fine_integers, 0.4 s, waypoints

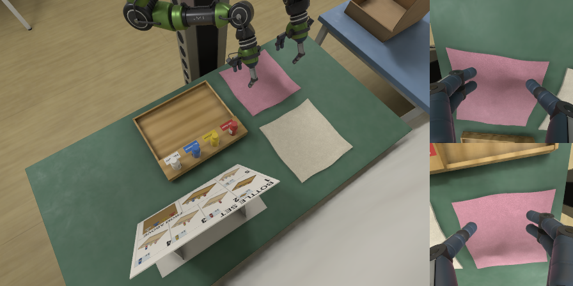R 308 -53 115, -2 0 -100, -100 4 2, 76, tips 0 -47 145, 12 46 147, -12 46 147. L 307 173 115, -1 -1 -100, 100 4 -1, 75, tips 0 47 145, 12 -45 147, -12 -46 147. Base. Camera 751 -477 844, -32 21 -92, 53 85 1
30806,-5296,11544,21716,-22533,-176,7570,0,-4698,14523,1151,4578,14665,-1151,4587,14685,30741,17264,11497,-21741,-22606,249,7512,0,4677,14521,1151,-4537,14666,-1152,-4552,14683,0,0,0

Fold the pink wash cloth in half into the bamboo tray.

30651,-5736,1679,21824,-22436,-174,7585,0,-4725,14522,1151,4548,14645,-1152,4622,14685,30342,16628,1623,-21713,-22578,251,7546,0,4704,14520,1152,-4572,14666,-1151,-4563,14675,1,-14,0
